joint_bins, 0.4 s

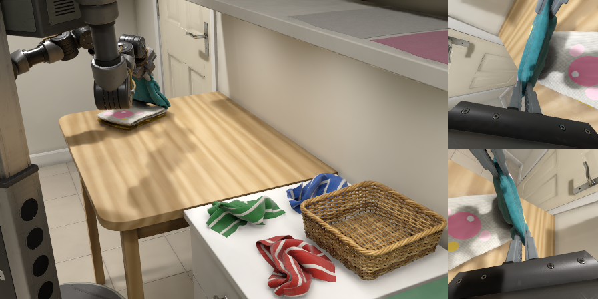R joints 8 -5 -28 98 17 -60 108, 574 -48 177, 70 21 -69, 72 -23 66, 8. L joints 15 4 -27 97 -5 -66 -64, 594 86 177, 65 -19 -74, -74 7 -67, 7. Torso joints 940. Camera -967 -1104 691, 82 40 -40, 43 -90 -2

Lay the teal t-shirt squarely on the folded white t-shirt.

122 132 118 130 142 138 124 15 120 134 118 133 143 138 123 11 128
